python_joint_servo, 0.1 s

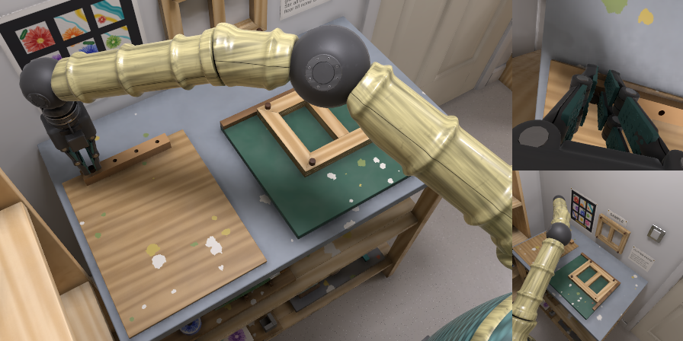R joints 115 -11 44 51 -36 -73 52, 901 200 55, 0 1 -100, -18 -98 0, 12. Torso joints 481. Base. Camera 232 304 890, 41 -36 -84, -66 -75 0
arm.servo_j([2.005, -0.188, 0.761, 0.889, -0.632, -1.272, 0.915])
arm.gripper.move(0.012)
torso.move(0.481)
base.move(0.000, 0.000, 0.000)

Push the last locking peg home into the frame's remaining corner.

arm.servo_j([2.027, -0.188, 0.765, 0.878, -0.619, -1.298, 0.907])
arm.gripper.move(0.000)
